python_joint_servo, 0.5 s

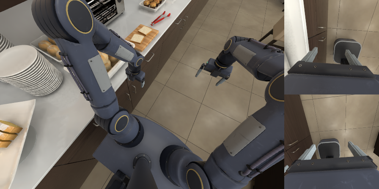R joints -30 43 -20 78 -7 67 17, 535 -98 253, 0 0 -100, 0 -100 0, 110. L joints -1 16 -13 126 -30 36 12, 348 283 162, 2 3 -100, -1 -100 -3, 95. Torso joints 490. Camera 26 34 771, 39 24 -89, 53 -85 0
right.servo_j([-0.515, 0.742, -0.350, 1.355, -0.115, 1.164, 0.292])
right.gripper.move(0.110)
left.servo_j([-0.023, 0.286, -0.225, 2.196, -0.529, 0.637, 0.216])
left.gripper.move(0.095)
torso.move(0.490)

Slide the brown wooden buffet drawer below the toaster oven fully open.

right.servo_j([-0.473, 0.676, -0.363, 1.400, -0.131, 1.165, 0.234])
left.servo_j([-0.425, 0.535, -0.499, 2.209, -1.146, 0.393, 0.885])
left.gripper.move(0.039)
